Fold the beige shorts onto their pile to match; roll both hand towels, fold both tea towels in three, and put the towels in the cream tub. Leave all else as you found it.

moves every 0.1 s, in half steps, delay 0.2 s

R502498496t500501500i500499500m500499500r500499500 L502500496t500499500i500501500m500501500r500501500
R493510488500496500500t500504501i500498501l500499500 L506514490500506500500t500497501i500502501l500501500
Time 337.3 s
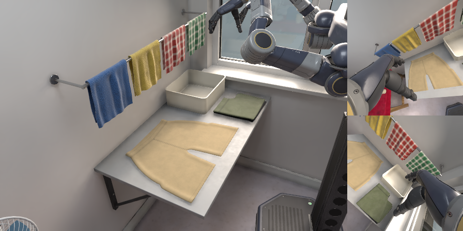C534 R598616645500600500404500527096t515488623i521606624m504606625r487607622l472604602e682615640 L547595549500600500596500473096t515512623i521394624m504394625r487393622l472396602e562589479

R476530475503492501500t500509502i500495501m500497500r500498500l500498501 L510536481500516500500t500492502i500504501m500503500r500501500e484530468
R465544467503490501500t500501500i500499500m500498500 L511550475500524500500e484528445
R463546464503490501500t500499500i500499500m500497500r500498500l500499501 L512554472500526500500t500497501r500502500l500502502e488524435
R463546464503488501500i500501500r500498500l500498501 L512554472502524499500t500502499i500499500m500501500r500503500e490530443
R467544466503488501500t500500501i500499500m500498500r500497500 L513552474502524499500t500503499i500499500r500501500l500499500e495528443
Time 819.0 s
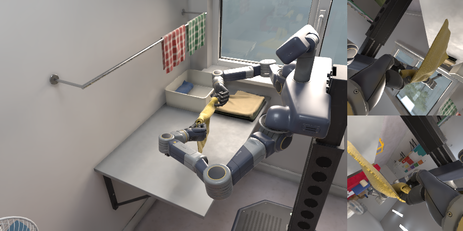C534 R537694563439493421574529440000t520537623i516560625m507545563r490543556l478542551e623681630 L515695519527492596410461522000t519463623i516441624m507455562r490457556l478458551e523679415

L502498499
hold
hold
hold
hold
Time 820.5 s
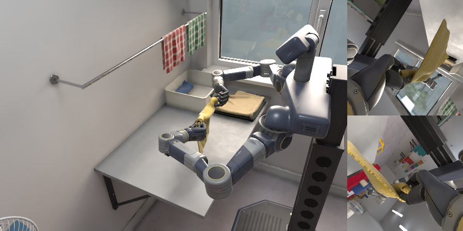C534 R537694563439493421574529440000t520537623i516560625m507545563r490543556l478542551e623681630 L515695519527492596410461522000t519463623i516441624m507455562r490457556l478458551e523679415

R504508500515500530500 L503510498517498534500
R503508498518500536500 L503510498520498539500
R503510498518502536500 L502508499519500540500
R503510501518500536500 L502510499519500540500
R501510502518500536500 L502510499520500539500
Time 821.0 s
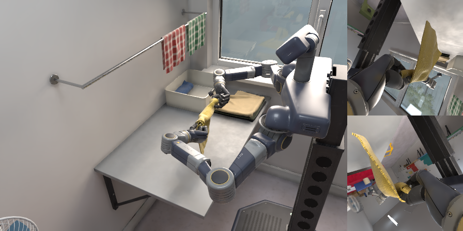C534 R537696562441489420565551444000t520537623i516560625m507545563r490543556l478542551e625682630 L516696519529487595422439515000t519463623i516441624m507455562r490457556l478458551e525681413

R502510499518500536500e515504498 L502510499520500539500e514510488
R503510498518500536500 L502508499518500538500e515510487
R503510501517500534500 L502508499518500538500e516518488
R503508501517500534500 L502510499520500539500e517522490
R502508499518502536500 L500510500520500539500
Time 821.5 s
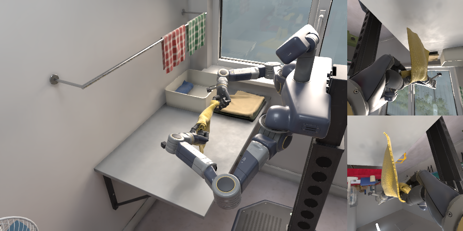C534 R538699562446483418543579455000t520537623i516560625m507545563r490543556l478542551e630685629 L516699519535481592451413501000t519463623i516441624m507455562r490457556l478458551e529685409

R500508500518502536500 L500508500518498538500
R502508499520500535500 L502508499518498538500
R503510501518500536500 L501508497520500539500
R502510499517500534500 L502508499520500539500
R502508499517500534500 L502510499519500537500
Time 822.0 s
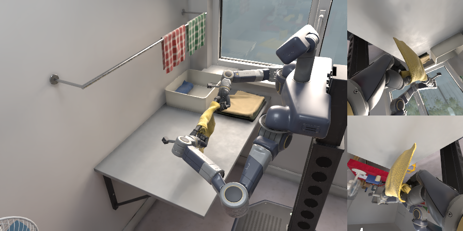C534 R538702562452480415512595470000t520537623i516560625m507545563r490543556l478542551e636690627 L516702519542479588486402483000t519463623i516442624m507455562r490457556l478458551e536692406

R500508500518502536500 L502508499519500537500
R501508502518502536500 L502508499519500540500
R503508501518500536500 L502508499519500540500
R502510499518500536500 L502508499519500537500
R502510499517500534500 L500508500519498537500
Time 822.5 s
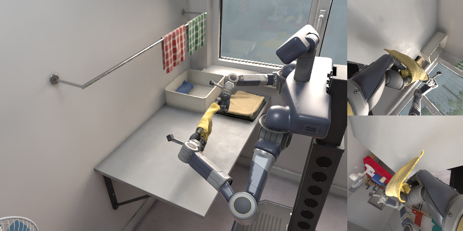C534 R538704563459479411479597487000t520537623i516560625m507545563r490543556l478542551e641697624 L516705519551481584523409465000t519462623i516442624m507455562r490457556l478458551e543702405

R502508499517500534500 L500508500520498539500
R502508499518502536500 L502508499520500539500
R502508499518502536500 L502508499519500540500
R503508501518500536500 L502508499519500540500
R503508501517500534500 L502508499519500537500
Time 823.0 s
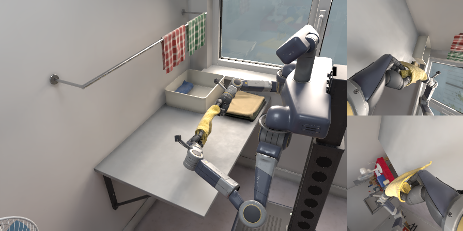C534 R538707562466481408447585502000t520537623i516560625m507545563r490543556l478542551e647707618 L516707519557485581553432450000t519462623i516442624m507455562r490457556l478458551e553714407

R502508499517500534500 L502508499519500537500
R502508499518500536500 L502506499520500539500
R502508499518502536500 L502506499520500539500
R502508499518502536500 L502508499520500539500
R502506499518500536500 L502508499520500539500
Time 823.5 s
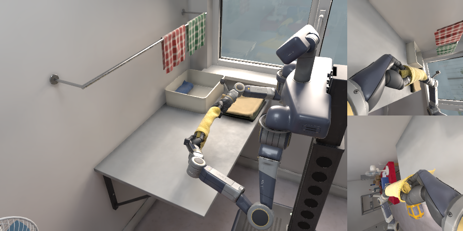C534 R538710562471487405422561515000t520537623i516560625m507545563r490543556l478542551e650718608 L516710519561493579573466440000t519462623i516442624m507455562r490457556l478458551e563726414

R500506500516500532500 L503506498518500536500
R502504499511500519500 L502504499510500522500
hold
L502498499501500502500
hold
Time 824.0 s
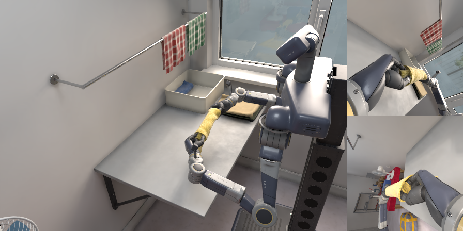C534 R538712562474492404410537522000t520537623i516560625m507545563r490543556l478542551e651727598 L516712519562499578578496438000t519462623i517442624m507455562r490457556l478458551e569734423

hold
hold
hold
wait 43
R503502498501500502500 L505502497498500501500
R515516494507500500500 L517514493495500503500e513496490
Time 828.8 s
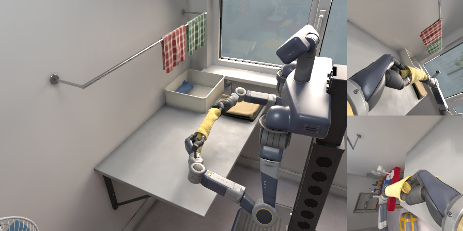C534 R538712562474492404410537522000t520537623i516560625m507545563r490543556l478542551e652727598 L516712519562499578578497438000t519462623i517442624m507455562r490457556l478458551e569734423

R525528488513500499500 L527528487490500506500
R529532486516500500500 L529534486486500508500
R525534488518498499500 L523534489486500508500
R518534492518498499500 L518534492486500508500
R514532492518498499500 L515532494485500506500
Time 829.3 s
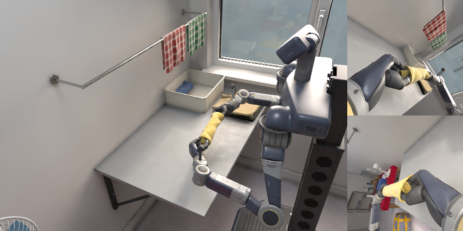C534 R543718560474502404410535525000t520538623i516560625m507545563r490543556l478542551e656726595 L522719517562508578579495438000t519462623i517442624m507455562r490457556l478458551e574733421

R510530494518500499500 L509530495485502506500
R505530497518500499500 L505530497486502508500
R500530500519498501500 L502530499486500508500
R495528503519496501500 L497528502486500508500
R489526504517496502500 L490528506486500508500
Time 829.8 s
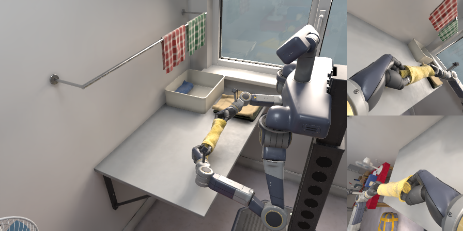C534 R545728559475518405410531530000t520538623i516560625m507545563r490543556l478542551e660724596 L524728515561523576579492439000t519462623i517442624m507455562r490457556l478458551e577731418

R485526506517498502500 L484526509486500508500
R482526508517498502500 L483526510486500508500
R480524509517498502500 L481524511488498507500
R478524510516498500500 L479524512487498505500
R477524511516498500500 L478524513487500505500
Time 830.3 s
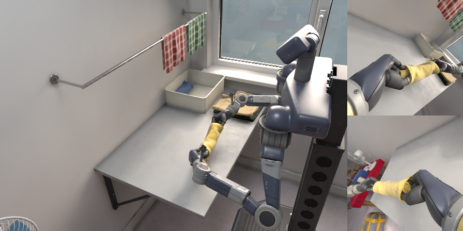C534 R541737561478534408408525531000t520538623i516560625m507545563r490543556l478542551e656724600 L520737518559537572579489440000t518462623i517442624m507455562r490457556l478458551e571729416

R472524512516496500500 L473524513488500507500
R469522514516496500500 L470522515488500507500
R470522515514498501500 L471522517488500507500
R471520514514498501500 L472522516488498507500e466496513
R475520512514498501500 L475520512492498507500
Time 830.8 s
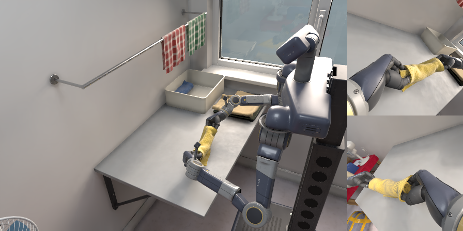C534 R533744564481547414407520531000t519538623i516560625m507545563r490543556l478542551e647722605 L512744521557549566580486442000t518462623i517442624m507455562r490457556l478458551e560727417

R477520511510498501500 L477520511494500506500
R477518511510498501500 L477520511494502506500
R478518510510496501500 L479518512494502506500
R478518510510496501500i502490497 L479518512494500506500
R480518509510498501500 L481518511492500507500
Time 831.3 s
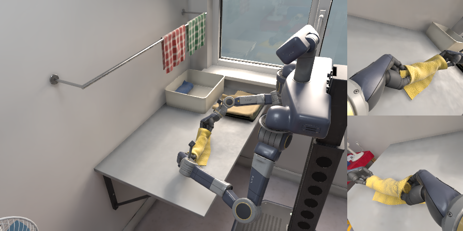C534 R526750568483556419406516531000t519538623i516560625m507545563r490543556l478542551e638721609 L504751525555556562580486442000t518462623i517442624m507455562r490457556l478458551e552726420

R482516508510498501500 L483516510494500506500
R484514509507498500500 L484514509494500506500
R490508506 L491508505
R498502501503500501500
L502498499
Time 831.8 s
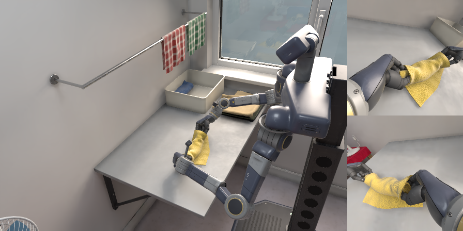C534 R520755571485562423405514529000t519538623i516560625m507545563r490543556l478542551e631720611 L499756528552563558581487442000t518462623i517442624m507455562r490457556l478458551e545724423

hold
R502498499
R500500500
R502502499
Rt497503499i501493498m500500502r500499502l501499501
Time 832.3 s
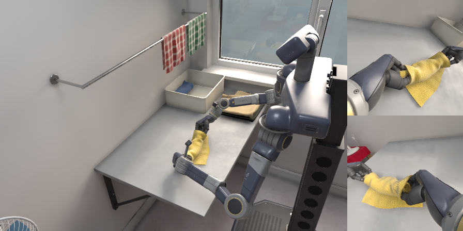C534 R520755571485563424405513529000t519538623i516560625m507545563r490543556l478542551e631720611 L499756528552563558581487442000t518462623i517442624m507455562r490457556l478458551e545724424

Rt496496501i500500499m499499507r500499504l501499503
Rt495492501i499504500r500496507l501498507
Rt495492501i499504500m500500509r500498507
Rt497493501r500499505
Rt498495501i500502501m500499503r500501503l500500502
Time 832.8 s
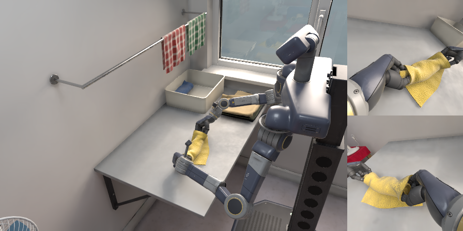C534 R520756571485563424405513529006t516533624i515563625m506543569r490540562l479540556e631720611 L499756528552563558581487442000t518462623i517442624m507455562r490457556l478458551e545724424

R503498505m500500501r500500502
R506498510t499497500l500499501
R509498516t499498500i500499500
R510498517
R511498519t500501500i500499499
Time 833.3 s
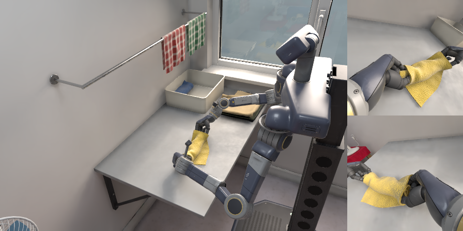C534 R521756572485563424405513529013t514527625i515566626m507543574r490540566l479539559e632720611 L499756528552563558581487442000t518462623i517442624m507455562r490457556l478458551e545724424

R511496519i500497499
R513494522t501506499i500493499r500500499
R514494524t501510498i501490498m500500497r500500497l500501498
R515492526t502512497i502489497l501500497
R516488528t501506499i501495499m500500497r500500497l501501497
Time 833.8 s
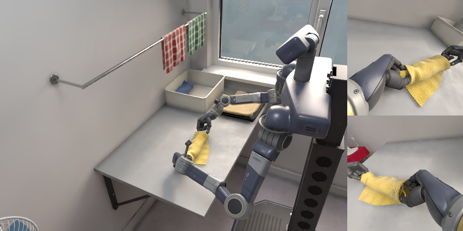C534 R524755578485563424405513529008t515529624i515561625m507543574r490540566l479539559e635719611 L499756528552563558581487442000t518462623i517442624m507455562r490457556l478458551e545724424

R516486532t500497502i499505502m499500503r500500502l500500502
R516486532t499496502i499505502
R511490519t500503499i500497499m500500501r500501501l500500501
Rt500499500i500502500m500500501r500500501l500500501
Rr500500501
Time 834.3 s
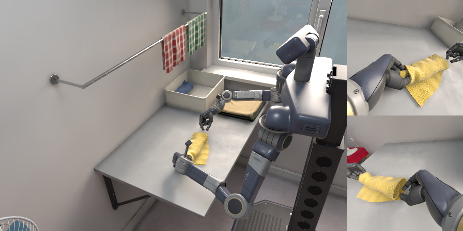C534 R528752587485563424405513530002t515534624i516558625m506543574r490540565l479539559e638718612 L499756528552563558581487442000t518462623i517442624m507455562r490457556l478458551e545724424

hold
hold
hold
R498508492500504493500e493502500
R493514483502510487500e487496505
R492516482503512485500
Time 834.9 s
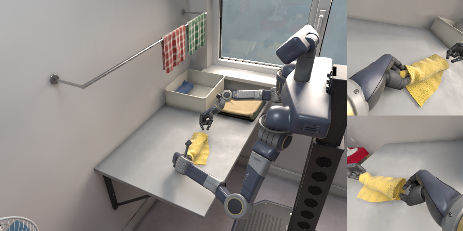C534 R528752587485563424405513529003t515533624i516560625m506543575r490540566l478539560e639718612 L499756528552563558581487442000t518462623i517442624m507455562r490457556l478458551e545724424

R494516485503512485500
R496516489
R497518490501502497500
R499518494
R501514495
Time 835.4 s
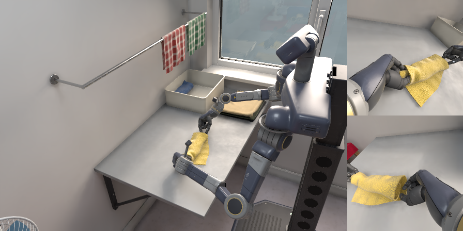C534 R526756583486566426410524538003t515533624i516560625m506543575r490540566l478539560e635716614 L499756528552563558581487442000t518462623i517442624m507455562r490457556l478458551e545724424

R509508495
R515502494
R519500493
R522498494
R522498494
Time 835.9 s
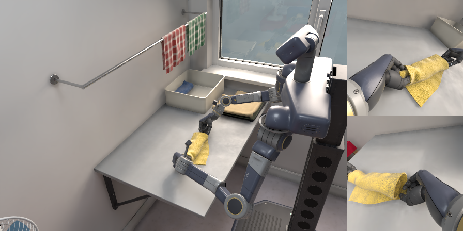C534 R527760582486566426411524538003t515533624i516560625m506543575r490540566l478539560e636717613 L499756528552563558581487442000t518462623i517442624m507455562r490457556l478458551e545724424

R521500492
R519500493
R521498492
R522498494
R520498495i499501501
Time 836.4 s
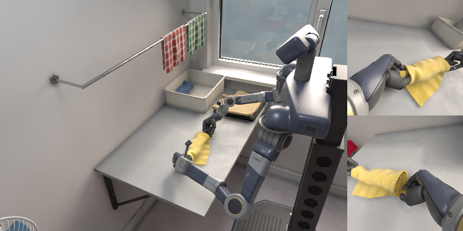C534 R532760580486566426411524538003t515533624i516560625m506543575r490540566l478539560e642717612 L499756528552563558581487442000t518462623i517442624m507455562r490457556l478458551e545724424

R519500493
R519498493
R515488498
R509476504i500499499
R504470507
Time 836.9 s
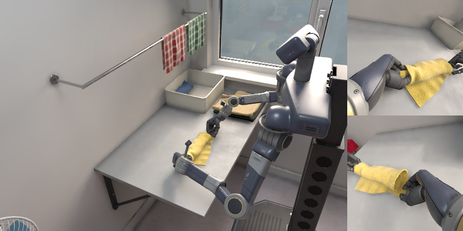C534 R538760578486566426411524538004t515533624i515561626m506543575r490540566l478539560e647717610 L499756528552563558581487442000t518462623i517442624m507455562r490457556l478458551e545724424

R503474505
R503484501
hold
hold
hold
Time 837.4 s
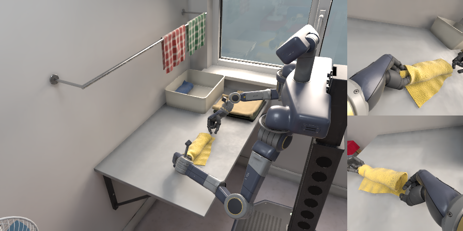C534 R539754580486566426411524538004t515533624i516560625m506543575r490540566l478539560e648715612 L499756528552563558581487442000t518462623i517442624m507455562r490457556l478458551e545724424

hold
R502498499
R500498500
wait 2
R502500499
hold
R502496499499502498500t500497500i500504500
R501482497496510493500e495498503 L502500499
R497466495492518486500t500495500i499506500 L502502499
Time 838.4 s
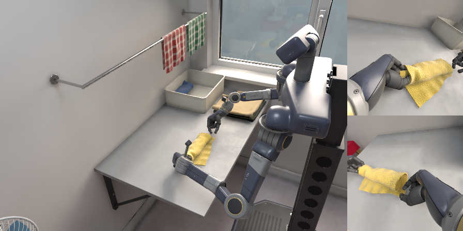C534 R539754580486566426411524538004t515533624i516560625m506543575r490540566l478539560e648714612 L499756528552563558581487442000t518462623i517442624m507455562r490457556l478458551e545724424

R496462493489522481500 Lt498498500i500504499m500500502r500501502l500501501
R497462495491522480500t500495500i499505500 L501500497t497506501i499497500m499501506r500501504l500501503
R497466495491522480500 L498500492499498498500t497511502i498492501m499503508r500503507l501502507
R496468493489522481500t500496500i500505500 L495498487497496495500t498512501i499491501m500501508r500502507
R496470493489520481500t500496500i500504500 L493496483496494493500t498510501i499492501m500500505r500501505
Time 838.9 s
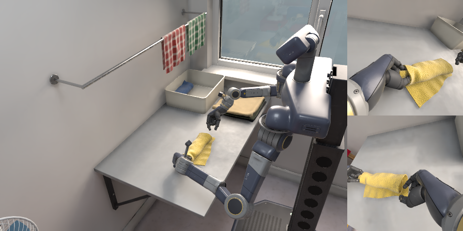C534 R538746579483563424422539549012t515527624i515566625m506543575r490540566l478539560e645711616 L499756528552563558581487442000t517463623i516441625m507455565r490458558l478459552e545724424

R496474493491522480500t500495500i500505500 L492494479497494495500t499506500i500496500m500499503r500500502l500500502
R496476493487526478500t500495500i500504500 L491492477499494494500t500501500i500499500m500500502r500500502l500500502
R496476493485530474500t500495500i500504500 L491492477498494492500t500499500i500501500
R494478494484530472500t500496500i500504500 L489488474494490490500t500498500
R493480492483532471500t500496500i500504500 L488482472491488489500t500496499i500504499
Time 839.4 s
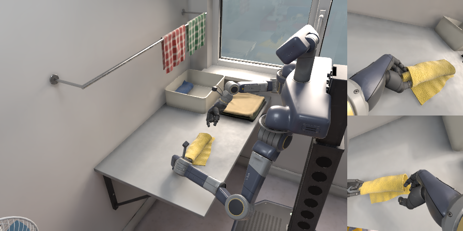C534 R536738577478558422444558559022t515521624i515573625m506543575r490540566l478539560e638705621 L497755523552561559583481447017t515476624i515431625m506456573r490460565l479461559e545722421

R493480492483532471500t500496500i500504500 L487478470490486487500t501491498i501508498m500500498r500500498l500500498
R494482494485528474500 L487474470490486487500t501500500i500501500m500500501r499500500l501500500
R498490497491518484500 L493482481495492491500t500503501i500497501m500500501r500500501
R501496497 L499494494i499496501r500500501l500500501
hold
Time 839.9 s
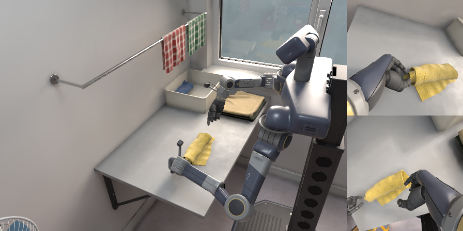C534 R534733576470554421481578560031t515515624i515579625m506543575r490540566l478539560e628699625 L493750516552560561585468459007t515469623i516437624m507457573r490460565l479461559e543717417

hold
R498494497493514488500t501497500i500503500e483504498 L505476497489482481500t500503500i500497500
R494490494486528476500t501496500i500504500 L506454494479464464500t500503500
R494490494484530472500t500495500i500505500 L506450494476458458500t500504500i500496500e458450495
R495494496484530472500 L507456496477458456500t500503500i500497500
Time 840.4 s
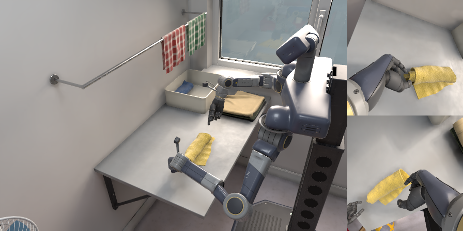C534 R533731575466553422495582557034t515513624i515581625m506543575r490540566l478539560e625699625 L493746515552558563585456470016t515475624i515432625m507457574r490460566l478461560e542714415

R495496496483532471500t500496500i500504500 L506462499477458456500t500504500i500496500
R495498496484532468500 L504470500475458457500
R494500497485532467500t500495500i500505500 L505478501475456457500t500505500i500495500
R494500497485532467500t500497500i500502500 L505484504475456457500t500503500i500497500
R494500497484532468500t500494500i500505500 L507486508475456457500t500506500i500494500
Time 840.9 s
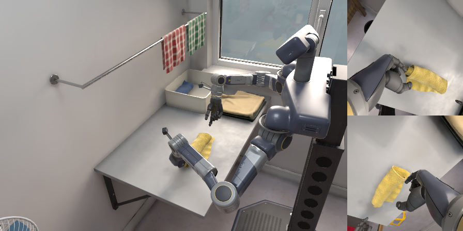C534 R531730574458552426535585540043t515507624i515587625m506543575r490540566l478539560e616696625 L494735514548552571561423516024t515480624i515426625m507457574r490460566l478461560e530700416

R495500499485530470500t500497500i500502500 L507488512475456457500t500503500i500497500
R495500499486530469500t500494500i500506500 L508490514475456457500t500507500i500494500
R495502499485532467500t500498500i500503500 L509490516475456457500t500503500i500497500
R495502499484532468500t500494500i500506500 L509492516475456457500t500507500i500493500
R495502499484532468500t500497500i500503500 L509496516475458457500t500503500i500497500
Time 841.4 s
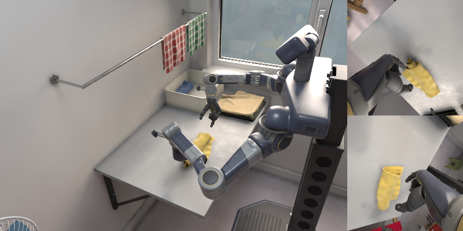C534 R528731574453557432569572513053t515500624i515593625m506543575r490540566l478539560e607694624 L495732518537552577511415552035t515487625i515419626m507457574r490460566l478461560e519691425

R495506499484530468500t500494500i500505500 L510502517473460458500t500507500i500493500
R495510499484526468500t500497500 L508508518470462457500t501504500i500497500
R494516501484526468500t500496500i500504500 L508514518472464456500t501508500i500493500
R494522501483526466500 L509520520473464458500t500505500i500496500
R496528500483526466500t500497499i500503499 L509526520471464459500t500507500i500493500
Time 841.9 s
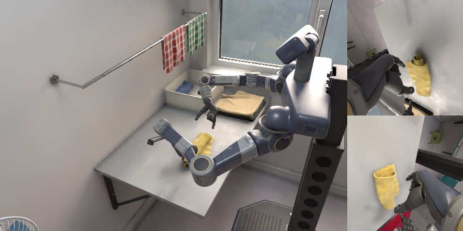C534 R526733574453561436587546480063t515494624i515600625m506543575r490540566l478539560e601694622 L497733523530558575455439565046t515495625i515411626m507457574r490460566l479461560e513688437

R496530500484526468500t500497499i500503499 L508530518471464459500
R496530498484526468500t500496499 L507530517473464458500t500506500i500494500
R496528498485524470500 L507530512474466459500
R499528498491514480500 L508530509483480475500
R501528497497504490500 L507530508494494490500
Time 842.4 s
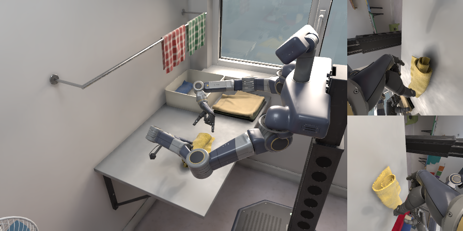C534 R524741574458566437588511453071t515488623i515604624m506543575r490540566l478539560e597699618 L498741528531565569417483553061t515504625i515401626m507457574r490460566l478461560e511692451

R501530495 L506528506498498497500
R500532496499500498500i500501500 L506530506499500498500
R501532497499500498500 L505532504499500498500
R501532497499500498500 L505532504498500497500
R500534496499500498500 L504532502498500497500
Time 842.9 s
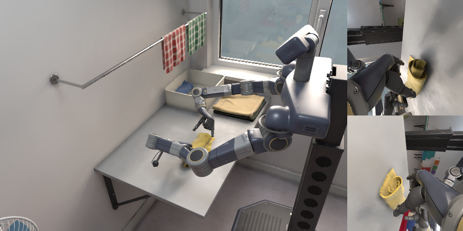C534 R524750574461567436586502449072t515488623i515605624m506543575r490540566l478539560e594702614 L500750530533566567413495548062t515506625i515401626m507457574r490460566l478461560e512697457

R500532496499500498500 L503532501
R501518497 L502520499497500499500
R502506499
R502500499
hold
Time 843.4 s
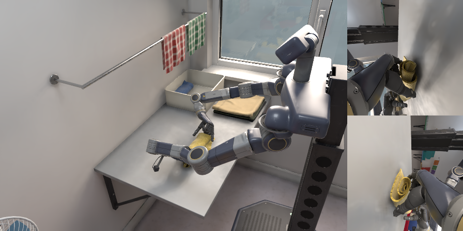C534 R524758573462567436586500450072t515488623i515605624m506543575r490540566l478539560e591705612 L500758530535567566413498548062t515506625i515401626m507457574r490460566l479461560e513699463

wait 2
Rt500503501i500498501 Lt500499500i500501500
Lt500494501i500505501m500500499r500500499l500500499
Lt500499500i500501500m499500500r500500499
Lt500496501i500504501m500500499
Lt500501499i500500499m500500501r500500501l501500500
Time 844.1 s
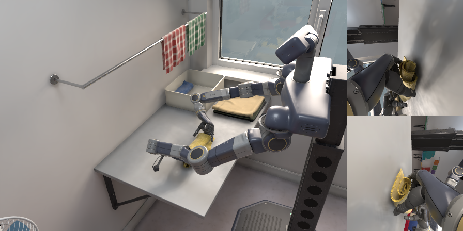C534 R524758573462567436586500450068t515490624i515603625m506543575r490540566l478539560e591705612 L500758530535567566413498548058t515503625i515403626m507457574r490460566l478461559e513699463

Lt500499500i500501500m500499500r500500501
Lt500495501i500505501m500500498r500500498l501500499
Lt500499500i500501500m500500499r500499500l500500501
R502498499t500503501i500497501 Lt500496500i500504500m500500499r500500499l500500499
Rt500507502i500493502m500500498r500500498l501500498 Lt500504499i500496499m500500502r500500501l500500501
Rt500502501i500498501m500500499r499500500l501500500 Lt500499500i500501500m500500501l500500499
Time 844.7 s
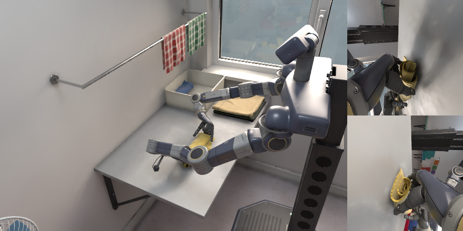C534 R524758573462567436586500450068t515490624i515603625m506543575r490540566l478539560e591705612 L500758530535567566413498548052t515499626i515408627m506456573r490460565l479461559e513699463

Rt500505501i500496501m500500499r500500499l500500499 Lt500501499i500498499m500500501l500500501
Rt499499500i500502500m500500501r500500501l500500501 Lt500498500i500502500
Rt500504501i500497501m500500499r500500499l500500499 Lt500493500i500506500m500500497r500500498l500500498
Rt500498499i500503499m500500501r500500501l500500501 Lt499500500i500499500m500500501r500500501l501500500
Rt500502500i500499500m500500499r500501500l500500499 Lt500496500i500503500m500500499r500500499
